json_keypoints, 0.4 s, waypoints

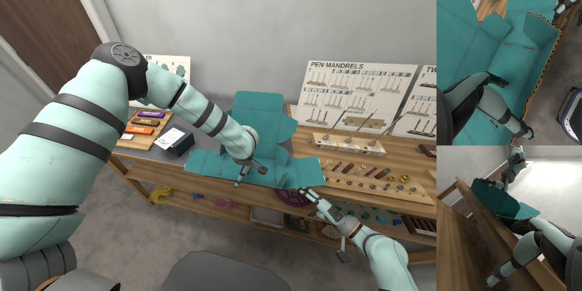R 415 -212 813, 46 52 -72, 47 54 69, 81, tips 13 -20 98, 18 96 100, 6 95 102. L 428 16 874, -38 13 -92, -87 29 40, 81, tips 13 16 101, 17 -91 104, 3 -94 102. Base. Camera 143 20 1354, 65 19 -74, 24 -97 -3
{"right": {"points": [359.9, -273.9, 899.2, 391.7, -239.3, 777.8, 439.2, -184.6, 847.6], "thumb": [13.0, -20.3, 98.1], "index": [17.7, 96.4, 100.1], "middle": [5.8, 94.7, 102.0]}, "left": {"points": [473.5, 0.3, 983.8, 384.3, 31.0, 894.2, 471.5, 1.6, 853.7], "thumb": [13.4, 16.0, 100.6], "index": [17.3, -90.6, 103.6], "middle": [3.2, -94.2, 102.4]}, "base": [0.0, 0.0, 0.000]}

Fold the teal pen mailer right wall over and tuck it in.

{"right": {"points": [425.6, -303.2, 988.2, 436.0, -280.1, 860.6, 469.9, -203.8, 916.8], "thumb": [13.1, -10.5, 102.7], "index": [17.7, 81.2, 105.3], "middle": [3.6, 82.7, 105.1]}, "left": {"points": [474.9, -0.7, 976.8, 389.6, 43.3, 889.0, 471.0, 1.7, 846.8], "thumb": [13.1, 12.6, 102.3], "index": [17.5, -94.1, 102.2], "middle": [4.1, -95.4, 104.1]}, "base": [0.1, 0.0, 0.000]}
